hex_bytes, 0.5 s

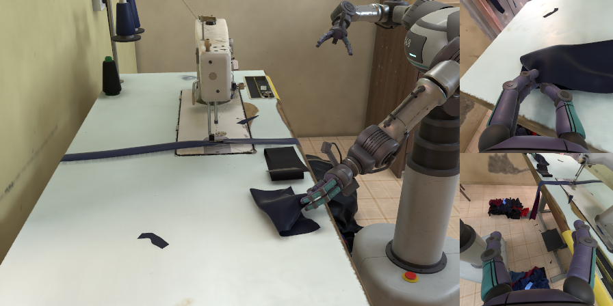R 311 336 1432, -29 44 -85, -95 -26 19, 83, tips 0 -50 96, 8 49 97, -8 49 97. L 133 442 722, -78 40 -48, -33 40 86, 0, tips 0 4 97, 8 -3 98, -8 -2 98. Camera 1232, 0 43 90, 100 1 0

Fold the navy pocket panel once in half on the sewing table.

8008008008008008000008008008008008008008008008008DE7DF7EA7DE75EC38FFF800800800800800800800800800
